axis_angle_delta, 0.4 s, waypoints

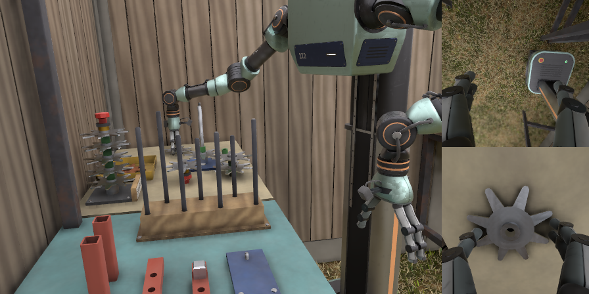R 419 -656 22, -1 0 -100, 29 96 0, 113, tips 0 -66 145, 12 64 146, -12 65 147. L 203 362 28, 0 0 -100, 0 -100 0, 126, tips 0 75 145, 12 -74 147, -12 -74 147. Base. Camera 755 866 422, -33 -91 -25, -93 36 -5

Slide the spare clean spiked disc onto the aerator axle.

right position: 0.0 0.1 -0.8; rotation: -0.12 -0.05 -0.99 0.6; gripper: 11.3; thumb: 0.0 -0.1 0.0; index: 0.0 0.1 0.0; middle: 0.0 0.0 0.0
left position: 0.0 0.0 0.0
base: 0.0 -0.1 0.0
